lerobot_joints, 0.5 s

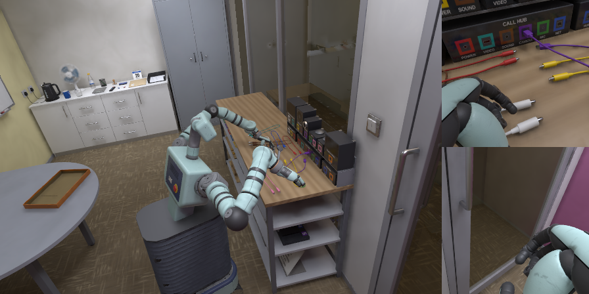R joints 137 129 -82 131 -153 128 -111, 426 -479 243, 52 6 -85, 10 -99 0, 15, tips 14 20 90, 14 59 92, 6 36 62. L joints 137 48 -144 81 -149 -31 -20, 665 99 36, -27 -53 -80, -95 28 14, 32, tips 13 -9 101, 13 -70 102, 5 -37 62. Torso joints 96. Base. Camera -223 -1237 1013, 34 80 -49, 88 -45 -13
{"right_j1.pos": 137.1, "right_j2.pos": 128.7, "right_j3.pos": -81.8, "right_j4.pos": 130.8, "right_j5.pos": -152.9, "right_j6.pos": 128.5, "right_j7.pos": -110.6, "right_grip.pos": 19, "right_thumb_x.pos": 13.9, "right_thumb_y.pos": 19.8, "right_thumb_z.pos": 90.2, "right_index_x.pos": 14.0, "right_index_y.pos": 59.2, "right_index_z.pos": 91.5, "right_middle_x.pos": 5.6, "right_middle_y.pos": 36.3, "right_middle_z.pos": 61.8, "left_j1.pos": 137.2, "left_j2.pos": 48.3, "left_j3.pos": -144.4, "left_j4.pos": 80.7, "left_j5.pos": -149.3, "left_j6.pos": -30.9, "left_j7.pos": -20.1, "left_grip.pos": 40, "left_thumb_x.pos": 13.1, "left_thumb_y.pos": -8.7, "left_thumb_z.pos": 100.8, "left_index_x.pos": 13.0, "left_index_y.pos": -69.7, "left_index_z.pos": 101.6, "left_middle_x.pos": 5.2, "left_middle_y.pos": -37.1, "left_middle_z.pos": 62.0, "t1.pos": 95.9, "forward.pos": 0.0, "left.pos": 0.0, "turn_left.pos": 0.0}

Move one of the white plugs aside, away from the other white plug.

{"right_j1.pos": 137.1, "right_j2.pos": 128.5, "right_j3.pos": -81.9, "right_j4.pos": 130.8, "right_j5.pos": -152.9, "right_j6.pos": 128.4, "right_j7.pos": -110.5, "right_grip.pos": 19, "right_thumb_x.pos": 14.0, "right_thumb_y.pos": 19.2, "right_thumb_z.pos": 90.4, "right_index_x.pos": 13.9, "right_index_y.pos": 59.7, "right_index_z.pos": 91.5, "right_middle_x.pos": 5.6, "right_middle_y.pos": 36.3, "right_middle_z.pos": 61.9, "left_j1.pos": 135.5, "left_j2.pos": 47.1, "left_j3.pos": -144.0, "left_j4.pos": 81.7, "left_j5.pos": -149.1, "left_j6.pos": -28.9, "left_j7.pos": -21.0, "left_grip.pos": 31, "left_thumb_x.pos": 13.2, "left_thumb_y.pos": -16.5, "left_thumb_z.pos": 100.8, "left_index_x.pos": 13.1, "left_index_y.pos": -61.6, "left_index_z.pos": 99.9, "left_middle_x.pos": 5.2, "left_middle_y.pos": -36.3, "left_middle_z.pos": 59.7, "t1.pos": 95.8, "forward.pos": 0.1, "left.pos": 0.1, "turn_left.pos": 0.0}
